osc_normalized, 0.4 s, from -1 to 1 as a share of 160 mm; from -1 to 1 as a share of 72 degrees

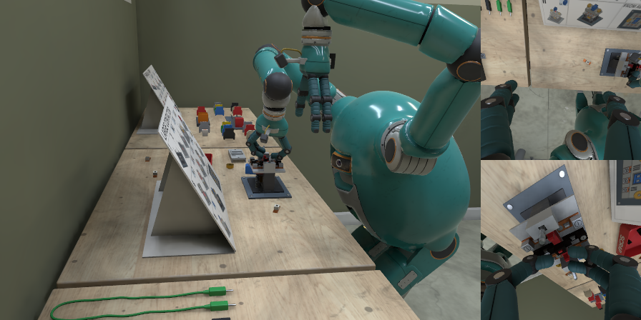R 398 39 97, -1 -38 -93, 91 -39 15, 18, tips 0 -18 130, 12 17 131, -12 17 131. L 375 315 275, 0 0 -100, 0 -100 0, 126, tips 0 75 145, 12 -74 147, -12 -74 147. Base. Camera 639 1083 443, -15 -94 -32, -99 14 3

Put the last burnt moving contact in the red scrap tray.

[0.001, -0.001, -0.040, 0.000, 0.000, 0.000, 0.72, 0.000, 0.000, 0.000, 0.000, 0.000, 0.000, 0.000, 0.000, 0.000, 0.000, 0.000, 0.000, 0.000, 0.000, 0.000, -1.00, 0.000, 0.000, 0.000, 0.000, 0.000, 0.000, 0.000, 0.000, 0.000, 0.000, 0.000, 0.000]
